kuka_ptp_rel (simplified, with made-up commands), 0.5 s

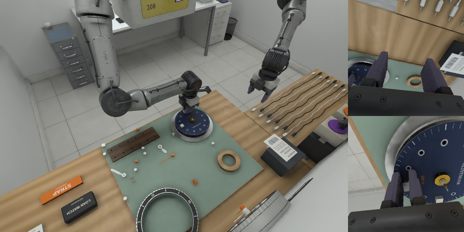R joints 30 17 -87 105 31 -90 -3, 264 8 68, 0 0 -100, 100 -1 0, 14. L joints 73 49 -105 107 70 -68 -22, 451 248 191, 0 1 -100, 100 9 0, 60. Torso joints 567. Base. Camera 736 -409 756, -52 37 -77, 56 83 2

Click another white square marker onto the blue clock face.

R: PTP_REL {A1 -0.37, A2 -0.17, A3 -0.23, A4 -1.19, A5 -0.43, A6 1.02, A7 -0.33}
R: GRIP(0.0)
